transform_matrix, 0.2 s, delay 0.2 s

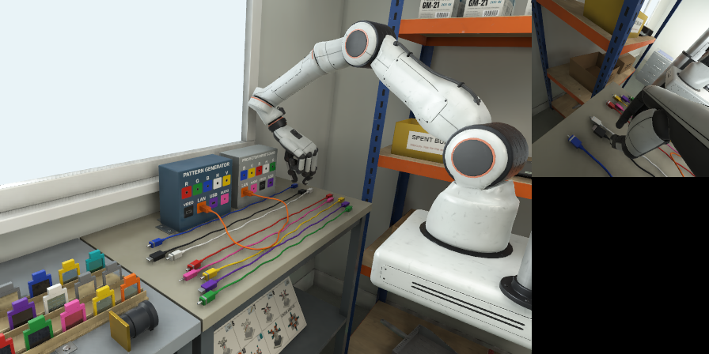R 598 -226 65, 4 -13 -99, -98 -19 -1, 5, tips 22 47 177, 22 86 178, 9 62 105, -14 57 94, -30 55 84. Base. Camera 6 783 427, 56 -77 -30, -79 -60 6
matrix: 0.182 -0.982 0.039 0.598 -0.973 -0.186 -0.135 -0.226 0.139 -0.013 -0.990 0.065; gripper: 0.005; thumb: 0.022 0.047 0.177; index: 0.022 0.086 0.178; middle: 0.009 0.062 0.105; ring: -0.014 0.057 0.094; little: -0.030 0.055 0.084
base: 0.000 0.000 0.000

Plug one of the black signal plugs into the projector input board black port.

matrix: 0.206 -0.978 0.040 0.600 -0.970 -0.210 -0.124 -0.226 0.129 -0.013 -0.992 0.064
